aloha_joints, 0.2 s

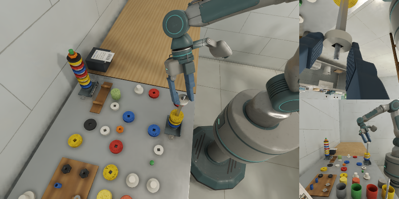R joints -17 15 105 28 84 -126, 381 227 243, -47 34 -81, -70 -71 10, 40. Torso joints 89. Camera 384 591 714, 21 -51 -83, -90 -44 4
[-0.294, 0.257, 1.834, 0.488, 1.468, -2.192, 0.44, 0.089]

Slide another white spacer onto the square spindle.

[-0.294, 0.265, 1.851, 0.488, 1.444, -2.204, 0.29, 0.089]
